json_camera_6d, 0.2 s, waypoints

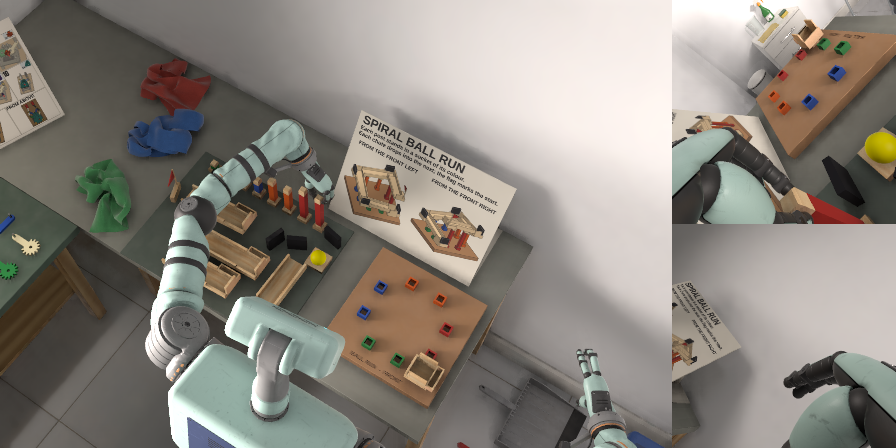R 477 300 1507, 1 -10 100, 3 -99 -10, 81, tips 13 -10 103, 18 89 104, 3 90 105. L -39 -61 1908, -1 49 87, -85 -46 26, 5, tips 12 -25 104, 13 -48 105, 5 -37 60. Base. Camera 2501, 1 -49 -87
{"right": {"position": [0.477, 0.300, 1.507], "rotation": [-1.000, -0.029, 0.007, 0.028, -0.995, -0.096], "gripper": 0.081, "thumb": [0.013, -0.010, 0.103], "index": [0.018, 0.089, 0.104], "middle": [0.003, 0.090, 0.105]}, "left": {"position": [-0.039, -0.061, 1.908], "rotation": [-0.531, 0.736, -0.421, -0.847, -0.464, 0.257], "gripper": 0.005, "thumb": [0.012, -0.025, 0.104], "index": [0.013, -0.048, 0.105], "middle": [0.005, -0.037, 0.060]}, "base": [0.000, 0.000, 0.000]}

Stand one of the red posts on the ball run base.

{"right": {"position": [0.477, 0.300, 1.507], "rotation": [-1.000, -0.028, 0.009, 0.027, -0.994, -0.101], "gripper": 0.081, "thumb": [0.013, -0.010, 0.103], "index": [0.018, 0.089, 0.104], "middle": [0.003, 0.089, 0.105]}, "left": {"position": [-0.035, -0.073, 1.877], "rotation": [-0.526, 0.742, -0.415, -0.850, -0.461, 0.253], "gripper": 0.000, "thumb": [0.014, -0.039, 0.100], "index": [0.015, -0.037, 0.100], "middle": [0.005, -0.037, 0.057]}, "base": [0.000, -0.001, 0.001]}
